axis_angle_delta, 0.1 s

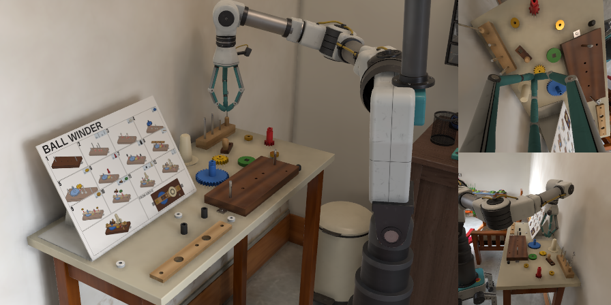R 527 -426 167, -1 0 -100, -32 95 0, 0, tips 0 -8 196, 5 2 196, -5 2 196. Base. Camera 63 1324 869, 23 -88 -43, -97 -25 1

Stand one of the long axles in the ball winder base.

position: 3.8 -5.7 -1.9; rotation: -0.11 -0.02 -0.99 4.0; gripper: 2.2; thumb: 0.0 -0.9 0.4; index: 1.0 0.6 0.4; middle: -1.0 0.6 0.4
base: 0.0 0.0 0.0
